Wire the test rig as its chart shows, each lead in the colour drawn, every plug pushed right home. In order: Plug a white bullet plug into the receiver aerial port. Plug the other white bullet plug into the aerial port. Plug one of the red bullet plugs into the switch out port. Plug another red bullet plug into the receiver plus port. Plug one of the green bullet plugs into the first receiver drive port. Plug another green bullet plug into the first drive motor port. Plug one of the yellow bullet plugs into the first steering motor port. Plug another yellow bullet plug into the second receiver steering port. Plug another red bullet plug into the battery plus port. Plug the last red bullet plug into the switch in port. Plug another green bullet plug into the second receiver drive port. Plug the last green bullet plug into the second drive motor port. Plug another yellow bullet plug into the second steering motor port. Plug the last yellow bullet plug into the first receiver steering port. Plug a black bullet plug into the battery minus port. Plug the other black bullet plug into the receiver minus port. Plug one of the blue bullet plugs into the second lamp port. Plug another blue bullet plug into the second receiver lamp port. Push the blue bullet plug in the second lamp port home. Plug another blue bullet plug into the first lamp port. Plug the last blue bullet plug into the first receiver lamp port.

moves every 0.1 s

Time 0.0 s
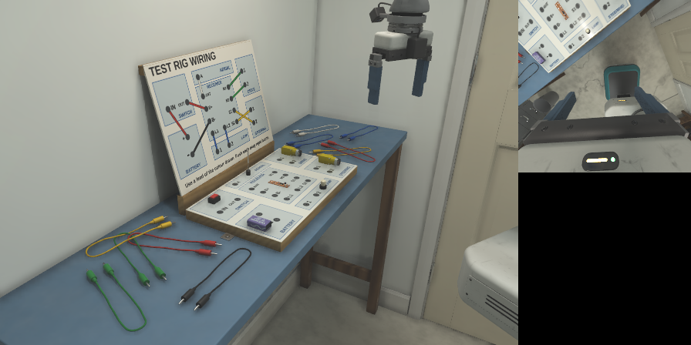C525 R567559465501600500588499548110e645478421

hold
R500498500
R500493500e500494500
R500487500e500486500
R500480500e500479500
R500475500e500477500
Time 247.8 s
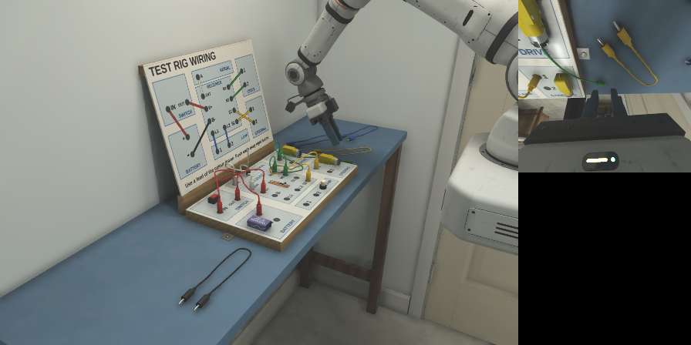C525 R556614546549585479540500592022e566497508

R503503496500489500500
R504502496500489500500
R504502496500489501500
R503502497500489501500
R503503496500489500500
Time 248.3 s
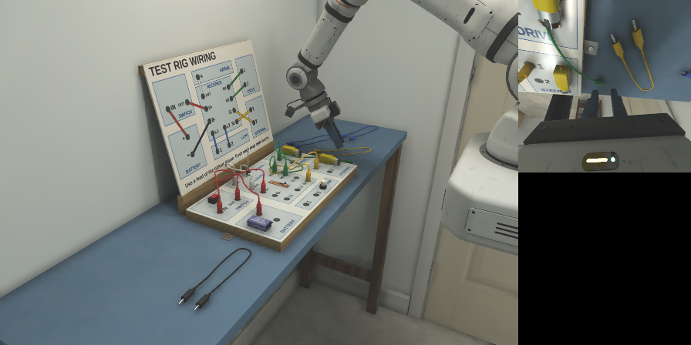C525 R558616544551585488521500598022e565494506

R503502497501489500500
R504502497501489500500
R504502496500489500500
R503503496500489500500
R502503497500489500500
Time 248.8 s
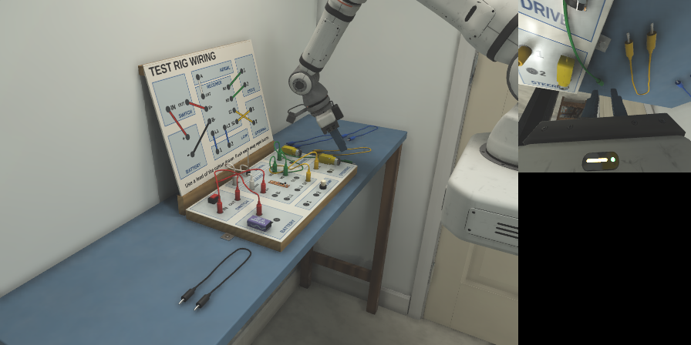C525 R559617543553585499502500600022e564491503

R503503497500490500500
R504504497500489501500
R507509495500488501500
R508514493500488500500
R507517495500492500500
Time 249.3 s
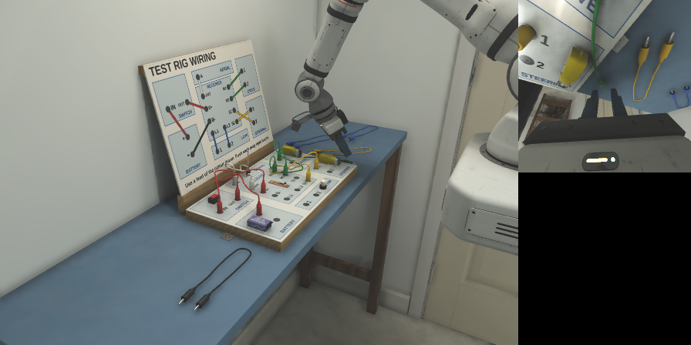C525 R562621540551585509483500599022e563490501

R505516498500496500500
R503512500
R502508500
hold
hold
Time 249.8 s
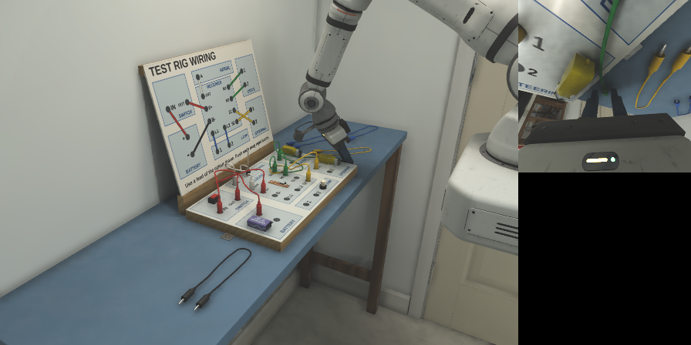C525 R563627540551585511479500598022e562493502

hold
R500499500500500500478
hold
R500500500
hold
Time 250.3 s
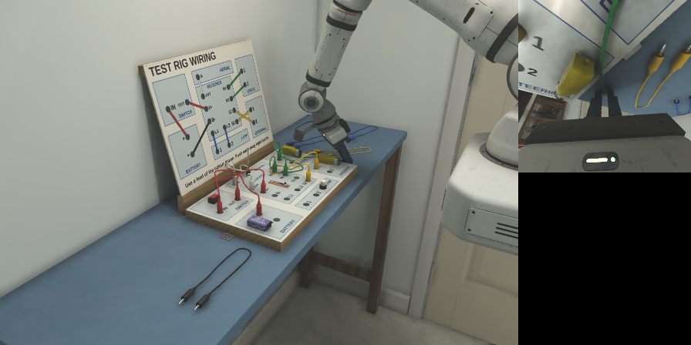C525 R563626540551585511479500598010e562493502

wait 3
R500498500
R500494500
R500485500
R500477499
R500472499
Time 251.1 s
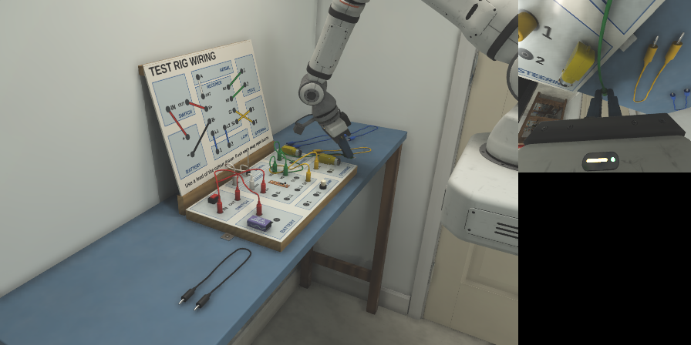C525 R563620540551586511479500598010e563489501

R500473500
R500483500
R501494500
hold
hold
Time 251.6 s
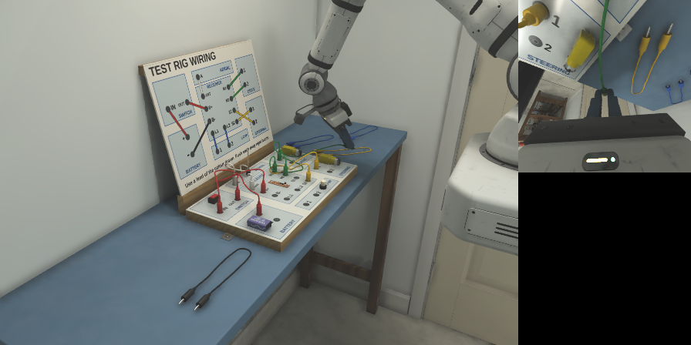C525 R563614540551585511479500598010e565484498

R498489500502500503500
R495479499504501506500
R495476499505501508500
R496482498504502509500
R496486500504502509500
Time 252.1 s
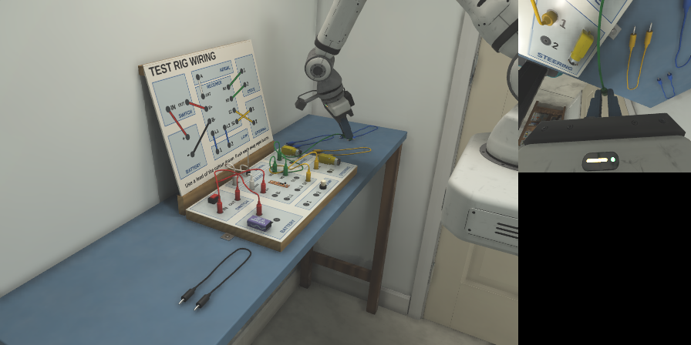C525 R561606539541590516482491598010e570476494

R496485500504503510500
R495483499505504513500
R493482498506505516500
R489482497507505518500
R486483497506505519500
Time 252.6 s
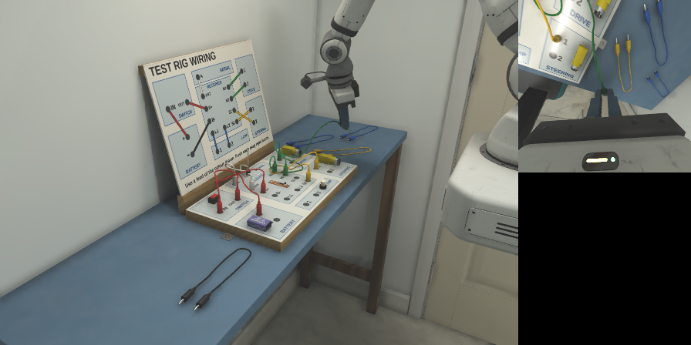C525 R557598539519595523493478597010e578465488

R484484496505505520500
R482486496505505520500
R480489495504504520500
R478492494503504520500
R477495494501505520500
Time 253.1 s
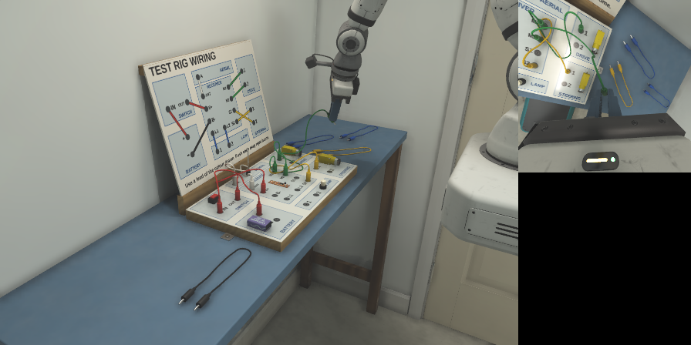C525 R547592536489595530510471595010e585457482

R476496494500505520500
R475499494499504520500
R474500493499504521500
R474502493497505521500
R474503493496505520500
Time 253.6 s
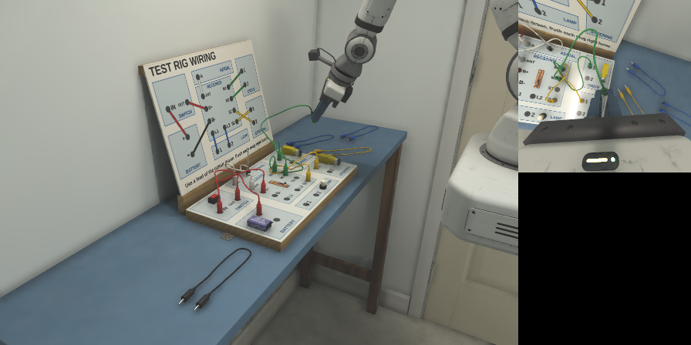C525 R534592534459586531527479594010e585458483

R474505493495504520500
R474510493494504519500
R476522493493504517500
R478535494492503513500
R485542496494501508500
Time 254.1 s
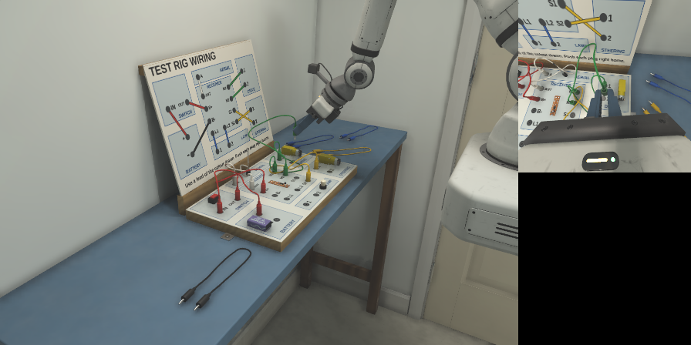C525 R522602530439575525537499593010e578468492

R492539498
R499530499
R500520500
R501511500
hold
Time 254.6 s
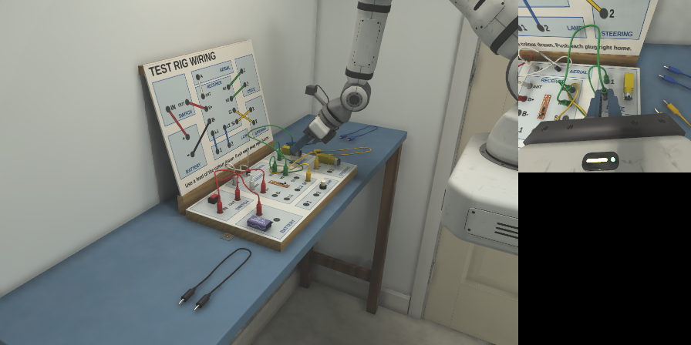C525 R521614530437574524536500593010e571480499

hold
hold
hold
R501502499
R502504498
R502506498
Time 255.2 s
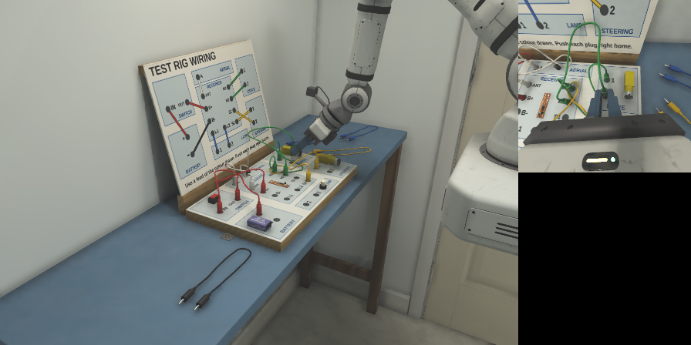C525 R522615530437574524536500593010e571480500

R501506499
R500506499
R500505500
R500504500
R500503500
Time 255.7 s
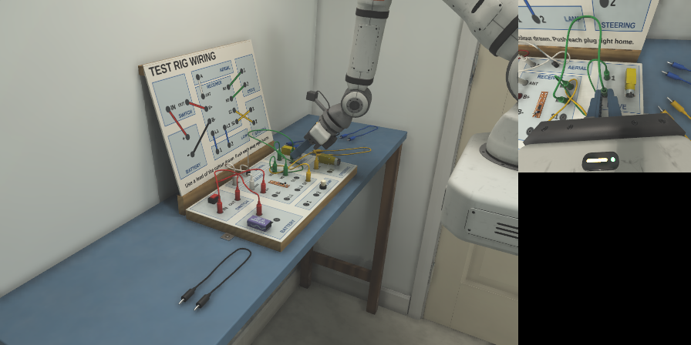C525 R522618530437574524536500593010e570483501

hold
hold
R500501500500500499500
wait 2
R500502500
R500504500
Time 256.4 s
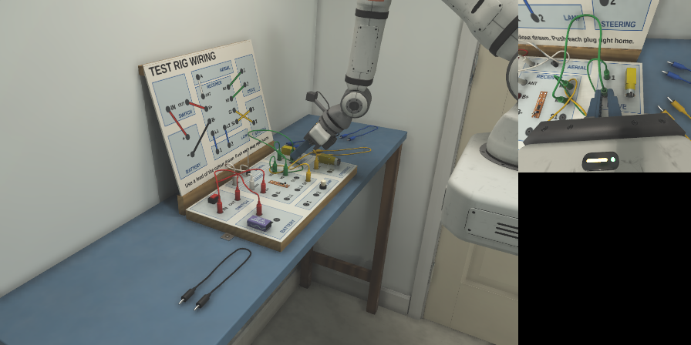C525 R522618530438574525536500593010e569483501

hold
hold
hold
R500503500
R500505500
R500508500
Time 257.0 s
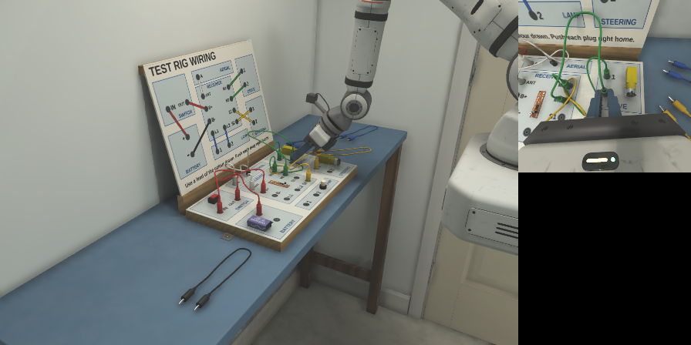C525 R522619530437574525536500593010e569484502

R500511500
R500510500
hold
R501502500
R501499500
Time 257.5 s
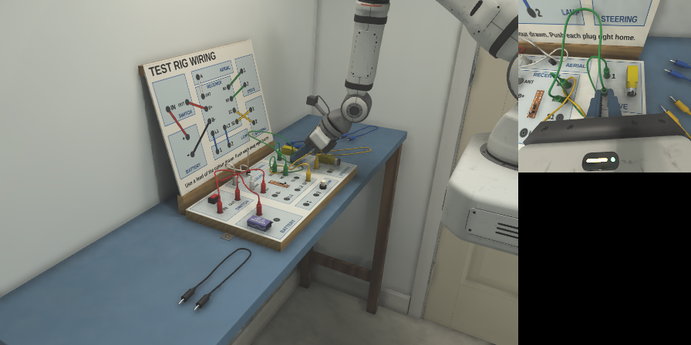C525 R521620530437573525536500593010e569486503

R501498500
hold
hold
R501498500500500500514
R501498500500500500512
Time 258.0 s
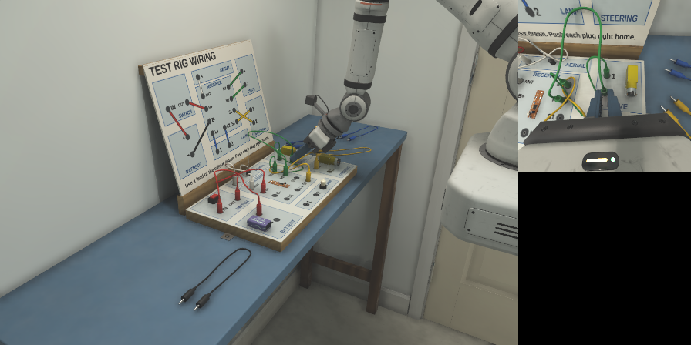C525 R521620530438575524536500593012e569485502

hold
hold
hold
hold
R504495498
R511487495
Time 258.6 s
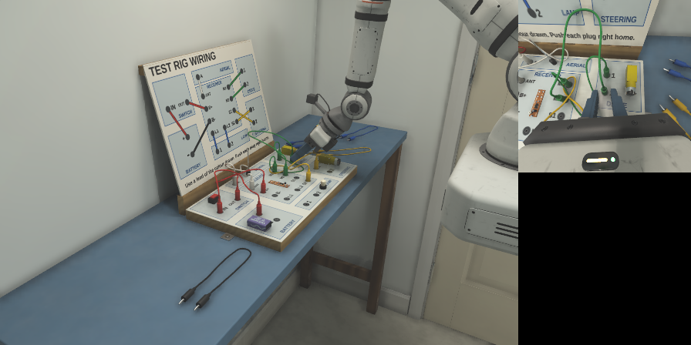C525 R523619529438575524536500593022e569484502

R520475492
R528464490500501500500
R527455491500505500500
R520450494499510499500
R512457498498514498500
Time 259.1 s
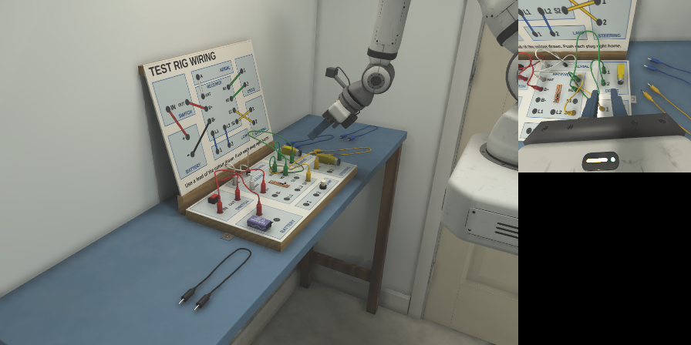C525 R534599525441575529545500589022e581467492

R506471502497513498500
R503484504497511499500
R502489506497511499500
R503489507496513499500
R505489510495516499500
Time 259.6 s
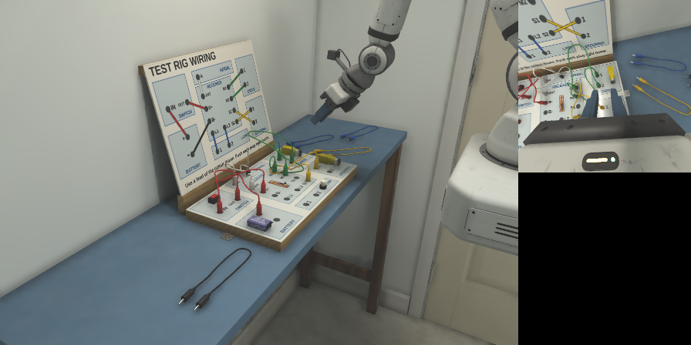C525 R536591528450578537563504577022e585458482

R506491515493518499500
R507494516492519499500
R508496517492519500500
R508497516492519500500
R507497516492519501500
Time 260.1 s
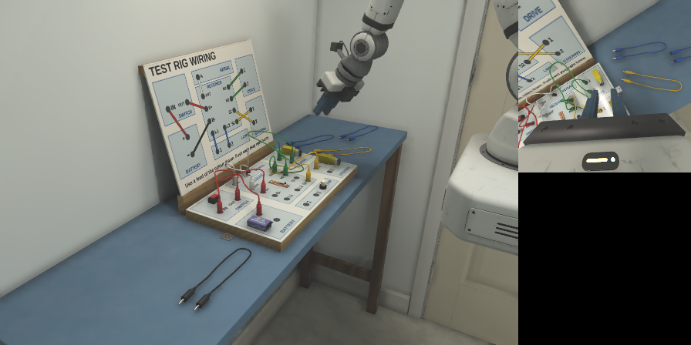C525 R540588536463584540585513552022e587456480

R506498515491519501500
R507499515491519502500
R507500515491518502500
R507500515491518503500
R506499515491518503500
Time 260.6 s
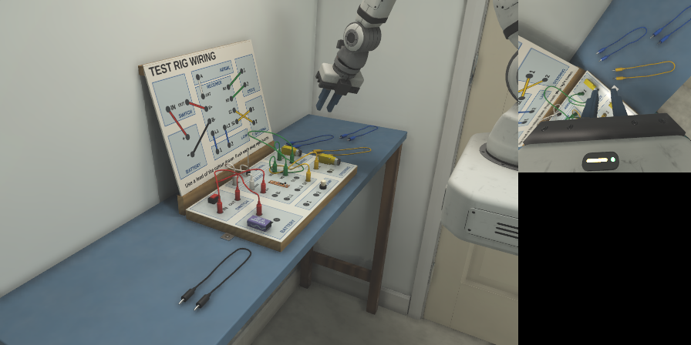C525 R543588543472589537596522519022e588456482

R507500514490518503500
R507500514490518503500
R507501514490518504500
R506501514490518505500
R506502513490517505500
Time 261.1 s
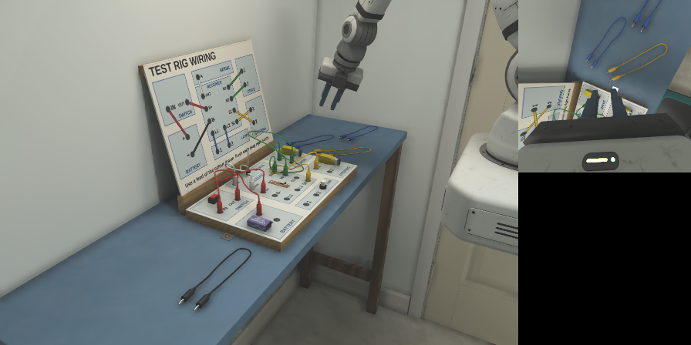C525 R546588550476593529594529485022e590458487

R506503513490517505500
R506504513489517505500
R506504512489516505500
R505505512489516505500
R505506511489516505500
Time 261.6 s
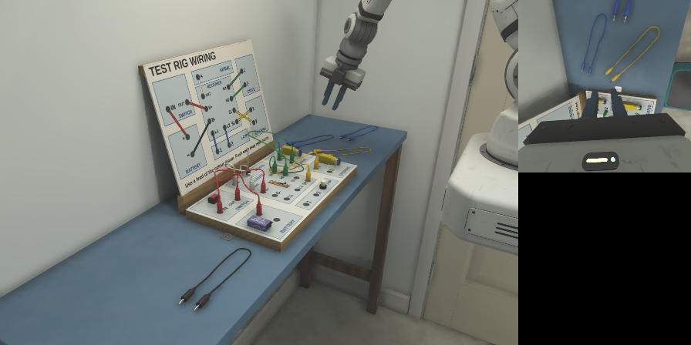C525 R549590556475595519583531453022e591462493

R505507511489516506500
R505508510488516506500
R504509510488516506500
R503510509488515506500
R503511508488514507500
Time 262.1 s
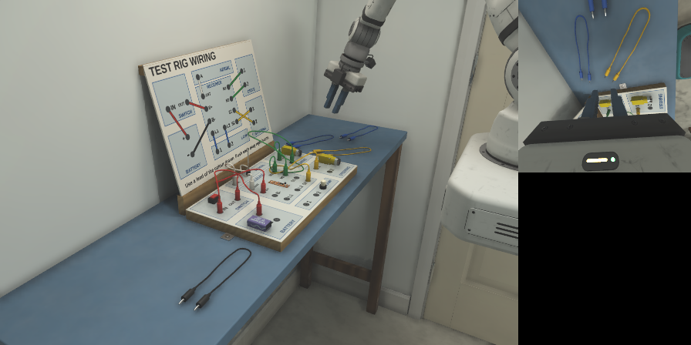C525 R551595561468595507563526427022e594467501

R504511506488514507500
R503511506487515507500
R502513505487515507500
R502515505486514507500
R502517505486513507500
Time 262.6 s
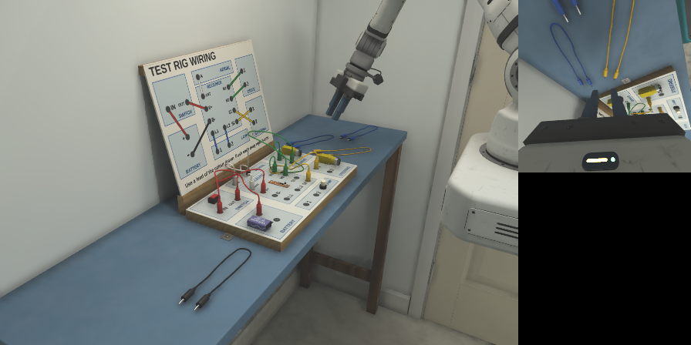C525 R552601563457590495540514409022e596475510

R502519505487513507500
R502522505488512506500
R502522504490509505500
R502520504493506503500
R502515502
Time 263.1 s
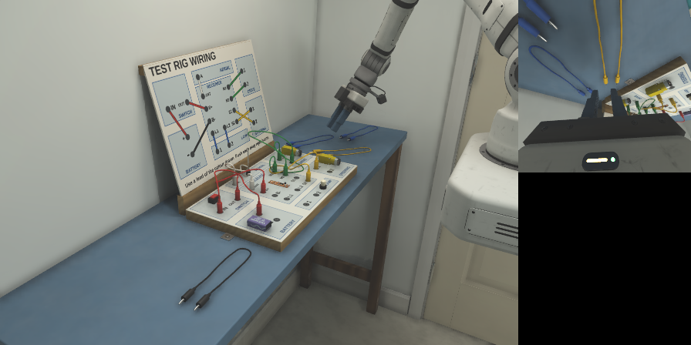C525 R553612566448585487524500403022e599487519

R501507501
hold
R500499500500500500500
hold
R499500500
R495504499499500503500
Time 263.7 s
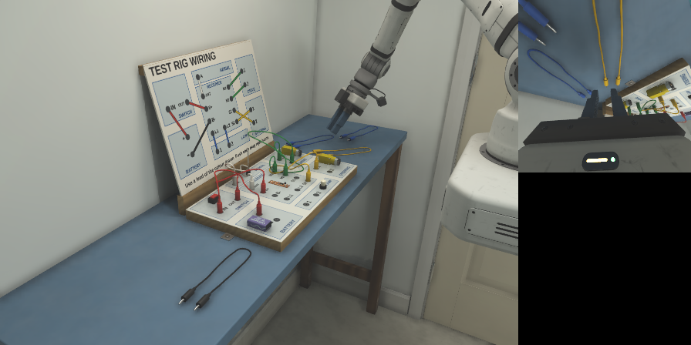C525 R553613566448584487524500403022e599488520

R490508497498500507500
R488510496497499511500
R488509496497499513500
R489509496497500514500
R489511496497500514500
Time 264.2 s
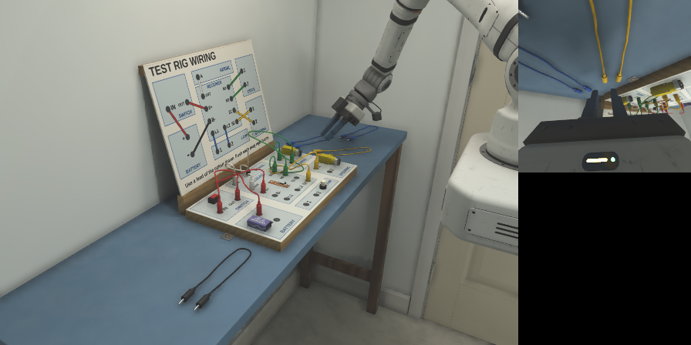C525 R547618564433572483524500403022e599496525

R487516495496499514500
R486521495497499512500
R489521496498500507500
R494516498
R498511499500500501500
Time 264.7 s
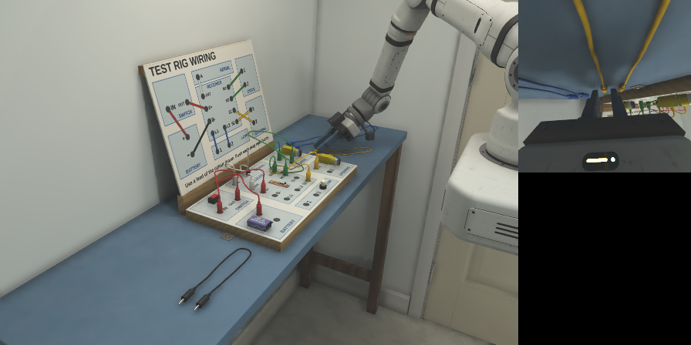C525 R542626562424562480525500403022e598509530

R500508500
R500505500
hold
R500502500
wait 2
R500502500500500499478
hold
